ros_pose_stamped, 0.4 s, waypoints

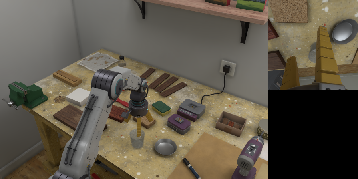R 545 31 91, 0 0 -100, 0 -100 0, 101. Camera -244 -415 944, 71 42 -57, 49 -87 -3
pose: {position: {x: 0.5450, y: 0.0308, z: 0.0909}, orientation: {x: 1.000, y: 0.000, z: 0.001, w: 0.000}}
gripper: {position: 0.1007}

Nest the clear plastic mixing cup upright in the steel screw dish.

pose: {position: {x: 0.5123, y: 0.0214, z: 0.0681}, orientation: {x: 1.000, y: 0.000, z: 0.001, w: 0.001}}
gripper: {position: 0.0846}
